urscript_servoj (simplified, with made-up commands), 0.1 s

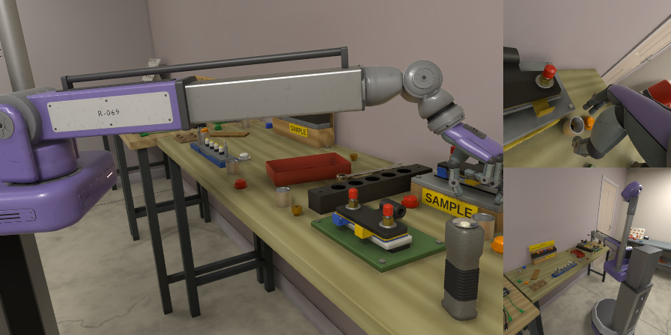R joints 8 92 306 -18 -60 32, 927 -160 84, -1 1 -100, 82 -58 -1, 52, tips 14 14 122, 24 81 123, 6 81 123, -9 32 78, -18 32 70. Torso joints 668. Base. Camera 540 -893 387, -3 96 -29, 100 1 -8
servoj([0.1407, 1.5976, 0.306, -0.3189, -1.0421, 0.5595])
rq_move(113)
set_thumb([0.014, 0.014, 0.122])
set_index([0.024, 0.081, 0.123])
set_middle([0.006, 0.081, 0.123])
set_ring([-0.009, 0.032, 0.078])
set_little([-0.018, 0.032, 0.070])
set_torso([0.668])
set_base([0.000, 0.000, 0.0000])

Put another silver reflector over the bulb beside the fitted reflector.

servoj([0.1531, 1.5785, 0.315, -0.3190, -1.0140, 0.5544])
rq_move(112)
set_thumb([0.015, 0.013, 0.122])
set_middle([0.006, 0.082, 0.123])
set_ring([-0.009, 0.031, 0.077])
set_little([-0.017, 0.032, 0.070])
